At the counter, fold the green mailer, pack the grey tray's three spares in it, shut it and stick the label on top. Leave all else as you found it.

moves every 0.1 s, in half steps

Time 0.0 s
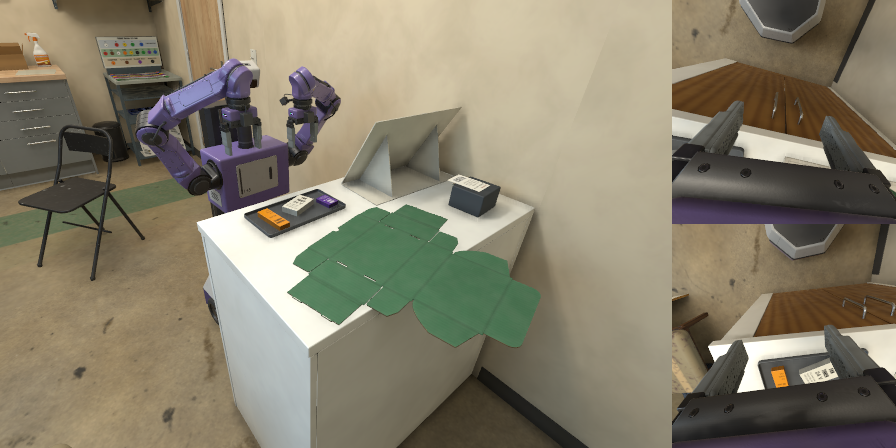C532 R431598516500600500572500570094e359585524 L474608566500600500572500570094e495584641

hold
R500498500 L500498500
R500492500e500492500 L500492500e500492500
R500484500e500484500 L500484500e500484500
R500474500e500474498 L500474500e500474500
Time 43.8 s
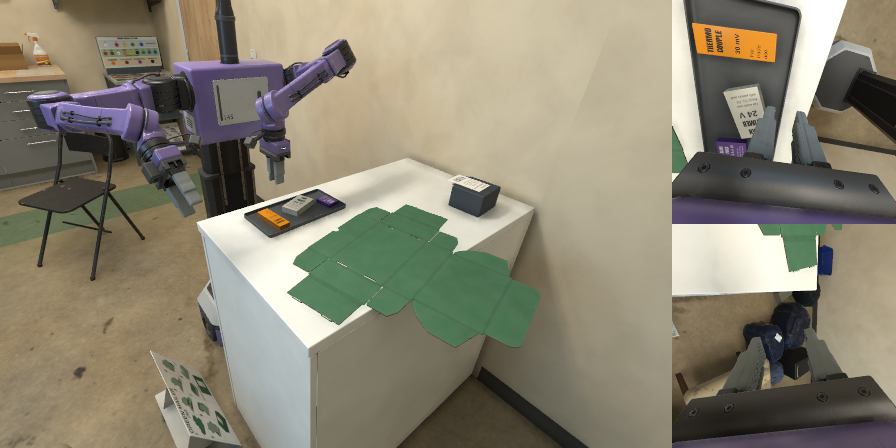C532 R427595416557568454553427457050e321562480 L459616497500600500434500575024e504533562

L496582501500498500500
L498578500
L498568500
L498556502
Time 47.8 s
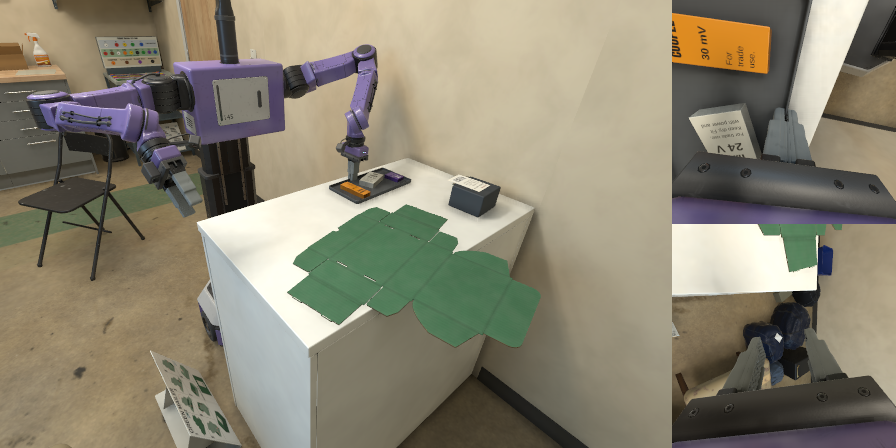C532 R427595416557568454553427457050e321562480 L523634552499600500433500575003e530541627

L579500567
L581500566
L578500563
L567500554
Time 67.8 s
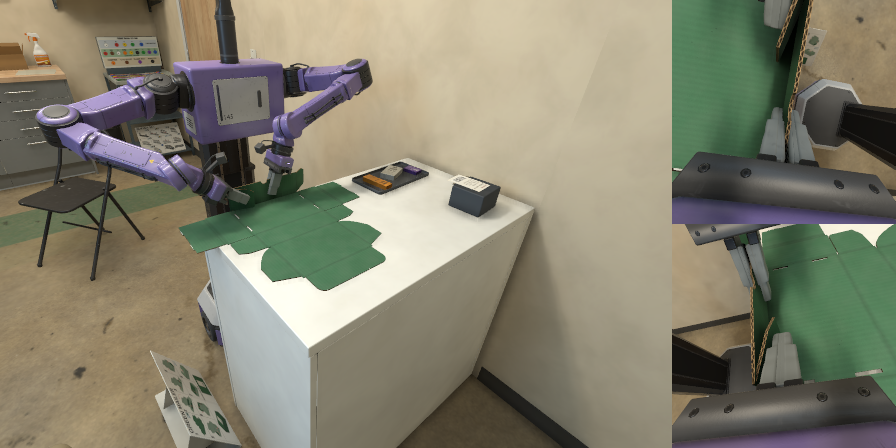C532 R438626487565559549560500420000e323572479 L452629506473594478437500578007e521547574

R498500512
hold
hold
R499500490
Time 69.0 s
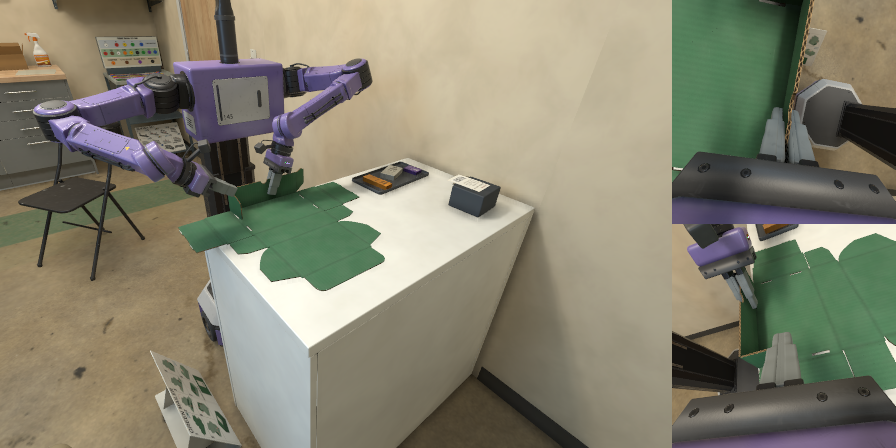C532 R434610466564557552556512418000e326569477 L452629506473594478437500578007e521547574

R526490339577536539500e620528443 L502498498
R527494343579538538500e634524447 L504490499499500504500
R524496356580540540500e646520455 L504478503495500509500
R518502391580542540500 L505468507491500511500
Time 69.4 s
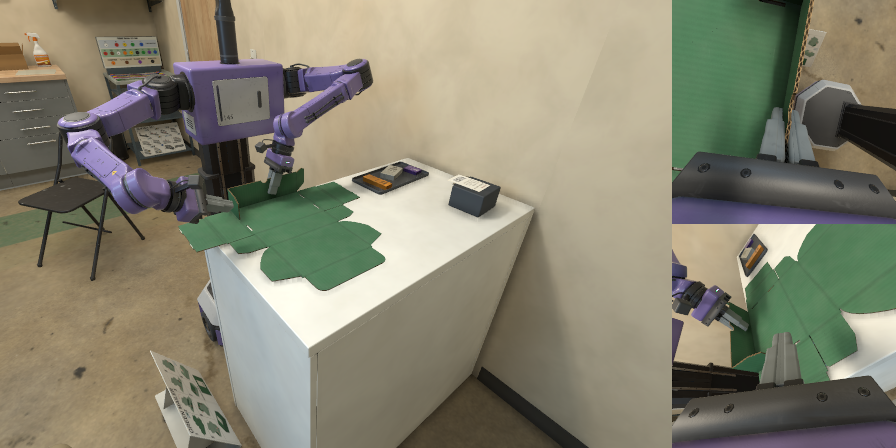C532 R439608440564546562531558425000e347573468 L452628506472593478438500578007e522547575

R513508426580542542500 L505466507490500513500
R507516457582542542500 L505464505490500513500
R503520473582542542500 L504464503490500513500
R500524482584540542500 L505466505490500513500
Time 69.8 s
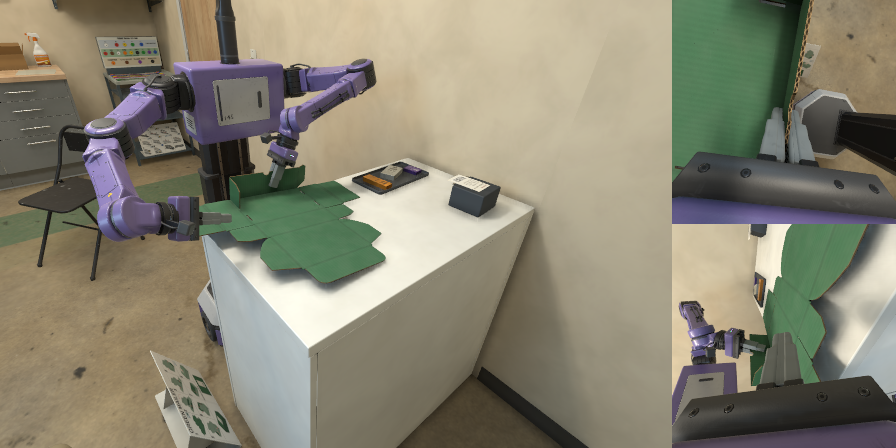C532 R441610430569533564498590456000e361576466 L453622507465590472438500578007e525548581

R498524486577538539500 L507466505490500513500
R499518492556528527500 L507466505490500513500
R499510496530516516500 L507466505492500513500
L504476503
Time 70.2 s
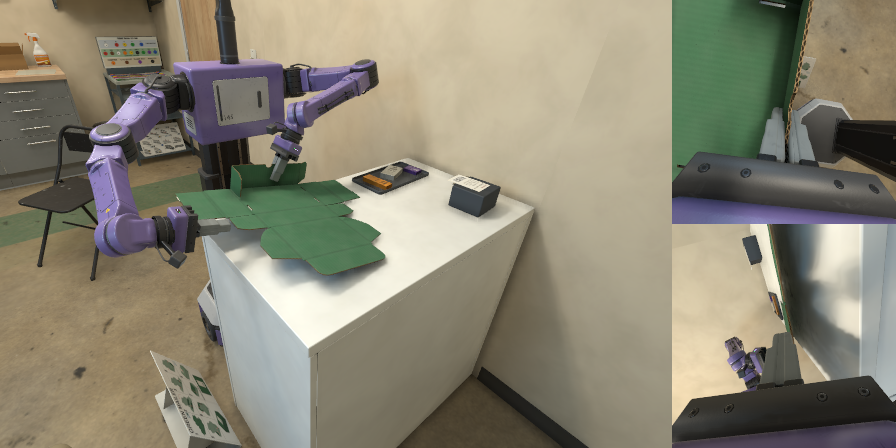C532 R440613428575524562476597492000e362579467 L454617507459585468438500578007e528549588

R500500500
L500496500498500502500
hold
hold
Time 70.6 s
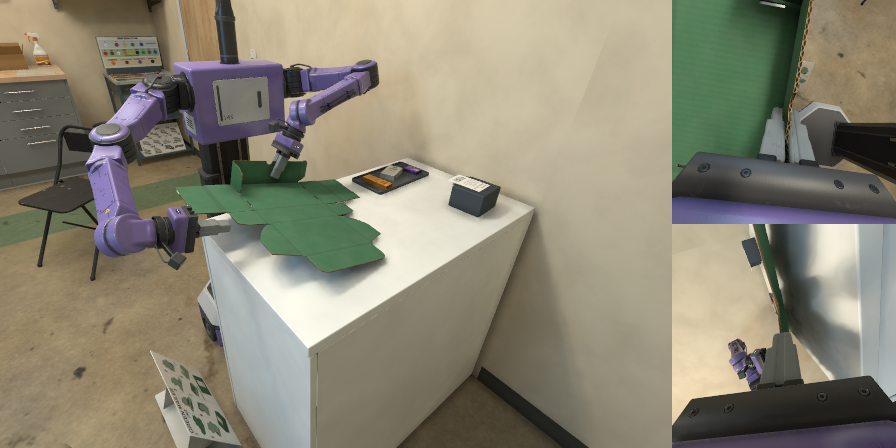C532 R440613428575524561475596493000e362579467 L454615508458584466438500578007e529549589

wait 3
R502500500
hold
L500498500498500502500
hold
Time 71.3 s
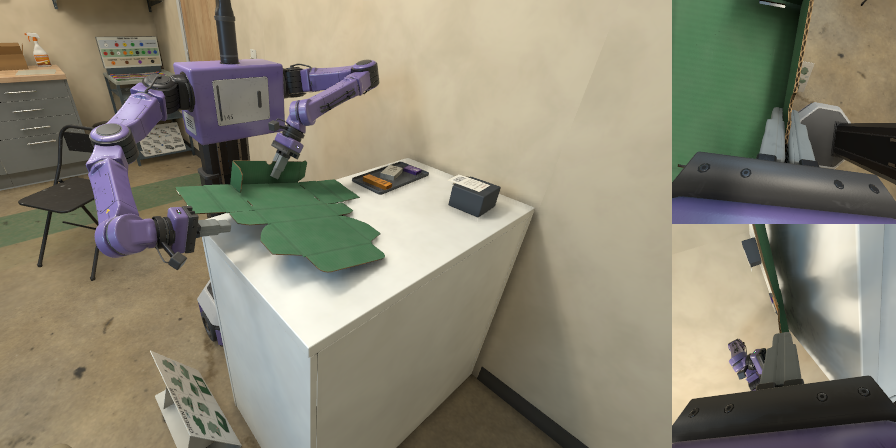C532 R441613428575524561475596493000e362579467 L454615508458584466438500578007e529549589

hold
R500498500
hold
R515502510500500498540
R542506529498500496540
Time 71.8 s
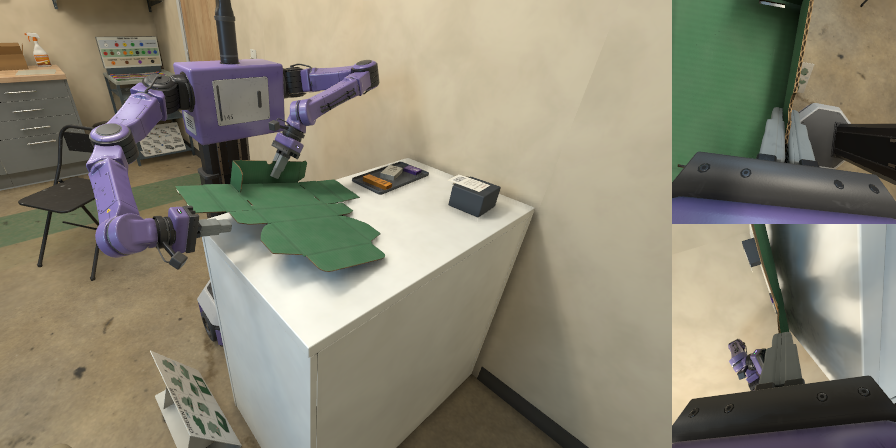C532 R442613429575524561475597493014e362579467 L454615508457584466437500578007e529549590

R564512546498500496540
R573514553498500496522
R569516554498500498500
R565516550
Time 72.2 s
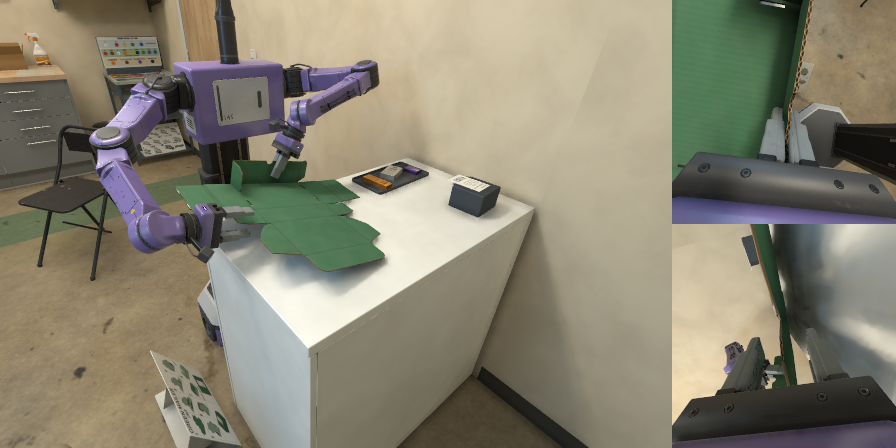C532 R453615438575523561477597491052e361581468 L454615508457584466438500578007e529549590

R551514540
R533508524
hold
hold
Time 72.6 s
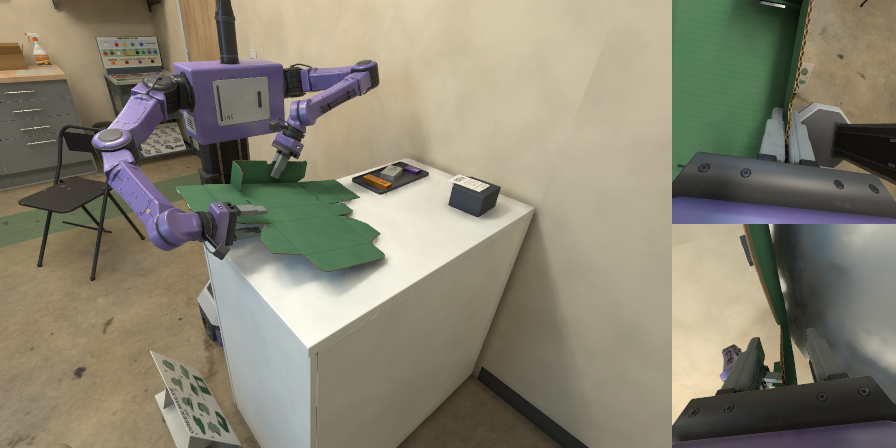C532 R458617442575524561477597491052e362583468 L454615508457584466438500578007e529549590

hold
hold
R498500500500500500460
R500500500500500500460
R500500500500500500460
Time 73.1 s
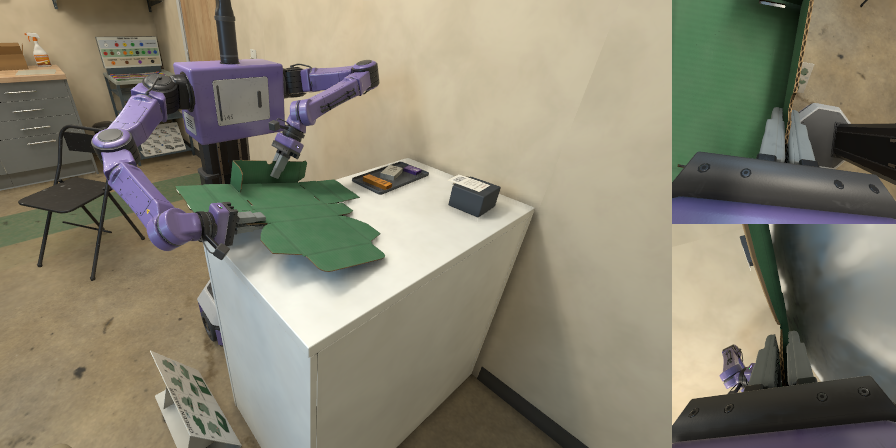C532 R458617442576524561477597491007e362583468 L454615508457584466438500578007e529549590

R500500500500500500486
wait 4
R500498502489500505500 L500502500500500500500
R500494502470498514500 L498502500
R502490504448496523500 L498504500502500498500
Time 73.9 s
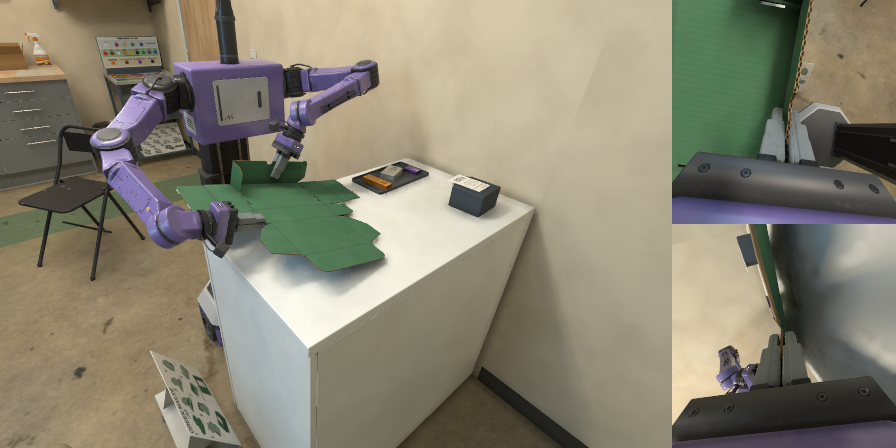C532 R458617442575529560475596486007e361581468 L454616508457584466438500578007e529549590

R502490504437496528500 L496506499
R502492504433500529500 L496510499503500496500
R501496504431502527500 L496514497503500496500
R499500504431506525500 L495516495503500494500e489488479
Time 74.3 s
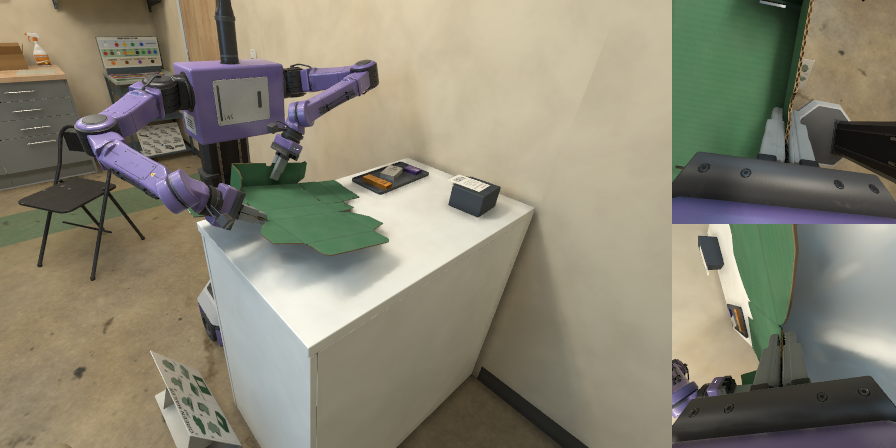C532 R458615442567559545461580453007e354572467 L454617508459585468438499578007e528549588

R497504506430510523500 L495518495503500494500
R495508507432516521500e457470508 L495520495503500492500
R493512509432520521500 L496520497505500491500
R495512511434522522500 L495520495503500492500
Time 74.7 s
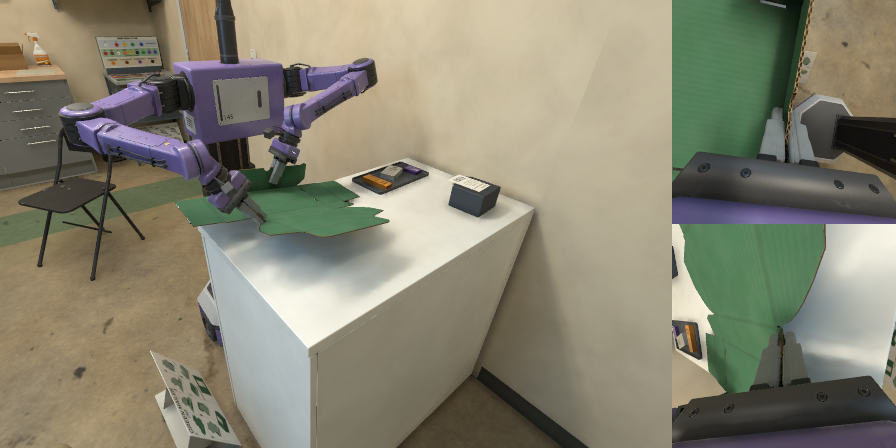C532 R458617443560579513448551431007e347566467 L453621507463588471438499578007e526547583

R495512511437526524500 L497520494503498494500
R495514511441530526500 L497520494503498494500
R497516510443534525500 L499518496503498494500
R497518510445536527500 L497518494503500494500
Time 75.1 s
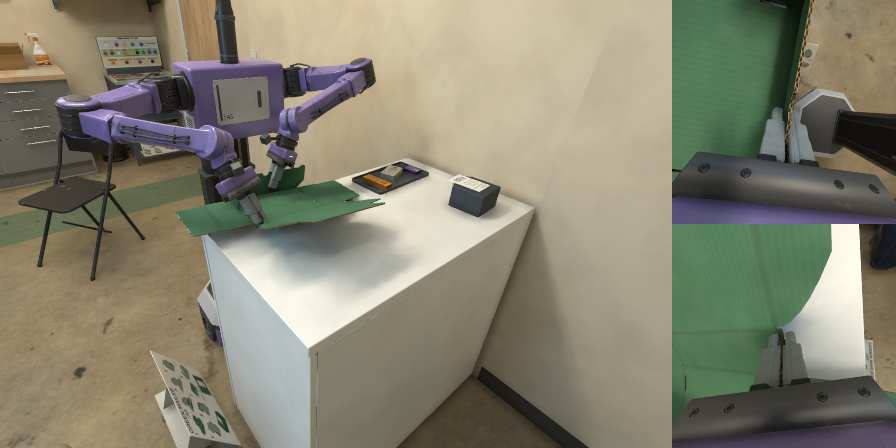C532 R457619444548584474431517429007e348561467 L452624507466591475438499578007e524547579

R497518510447540527500 L499518494501500494500
R493518511450538518500 L499518494501500492500
R491518511455532508500 L499518494501500492500
R489516511464516488500 L498518496503500494500
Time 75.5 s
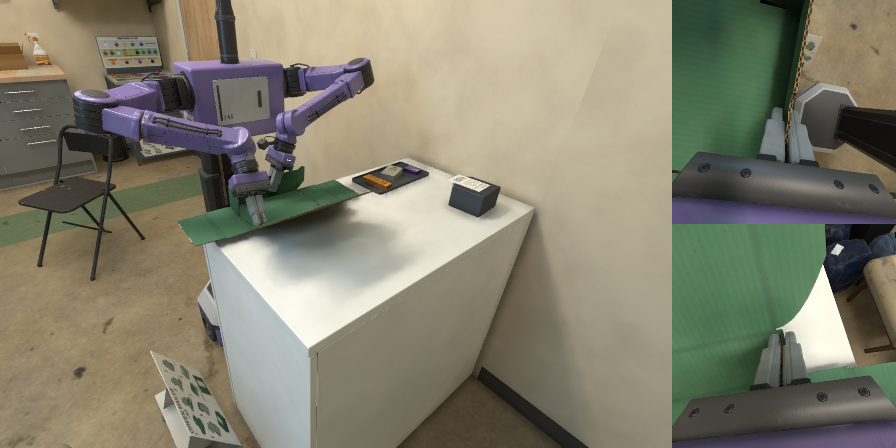C532 R456622445530576442418490444007e359558465 L452627506470593477438499578007e522546576

R485514512476494469500 L498514496501500494500
R483508512486474453500 L498510496
R481502512491458449500
R485498512494460456500 L498500496500498498500
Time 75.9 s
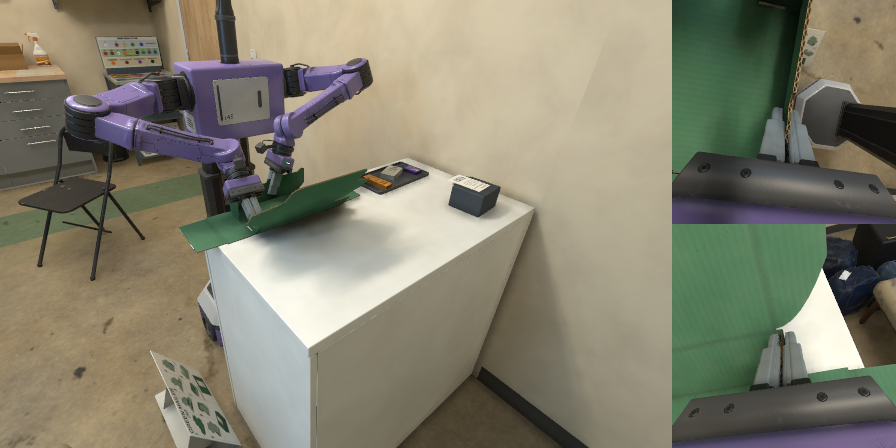C532 R454623447550560438422501438007e348563467 L452629506472594479438500579007e521547574

R489500509499472474500 L500500498
hold
hold
hold
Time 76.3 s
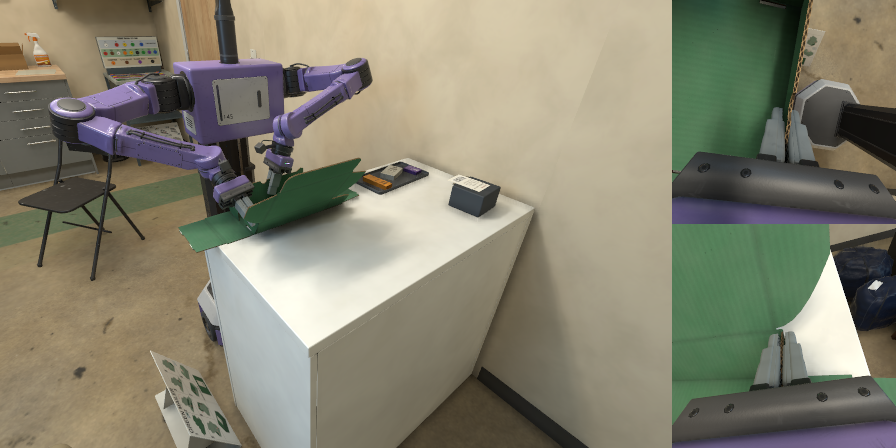C532 R453622448564553444430510429007e339565470 L452629506472594479438499578007e521547574

R501506504500500500500
hold
R498506502
hold
